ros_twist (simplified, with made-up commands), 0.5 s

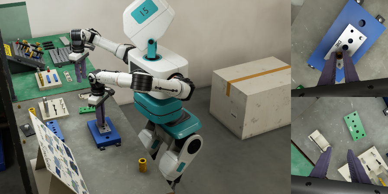R 349 -300 1018, 0 0 -100, 84 55 0, 40. L 395 10 914, 0 2 -100, 84 55 1, 16. Base. Camera 1066 1481 1994, -47 -73 -51, -84 55 -2

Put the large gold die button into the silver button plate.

right_twist: {linear: {x: 0.000, y: 0.000, z: 0.000}, angular: {x: 0.00, y: 0.00, z: 0.00}}
right_gripper: {position: 0.040}
left_twist: {linear: {x: 0.000, y: 0.000, z: -0.001}, angular: {x: 0.00, y: 0.00, z: 0.00}}
left_gripper: {position: 0.027}
cmd_vel: {linear: {x: 0.000, y: 0.000}, angular: {z: 0.000}}
